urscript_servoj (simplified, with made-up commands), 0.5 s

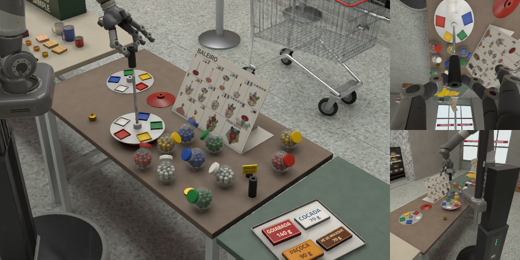R joints -23 1 14 125 -54 62 -2, 475 145 421, 37 -32 -87, 70 72 4, 26, tips 0 -27 175, 30 98 175, 0 22 178, -30 97 176. Torso joints 892. Base. Camera 489 -1949 1493, 9 81 -58, 99 -12 -1
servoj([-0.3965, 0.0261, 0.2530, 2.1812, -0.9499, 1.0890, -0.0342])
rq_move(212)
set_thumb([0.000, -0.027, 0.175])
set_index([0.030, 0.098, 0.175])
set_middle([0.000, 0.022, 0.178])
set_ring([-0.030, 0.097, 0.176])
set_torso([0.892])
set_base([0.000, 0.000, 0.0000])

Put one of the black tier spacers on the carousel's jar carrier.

servoj([-0.3936, 0.0521, 0.2500, 2.2116, -0.9618, 1.0274, 0.0294])
rq_move(237)
set_thumb([0.000, -0.012, 0.171])
set_middle([0.000, 0.001, 0.170])
set_ring([-0.030, 0.098, 0.176])
set_base([0.000, 0.000, -0.0001])
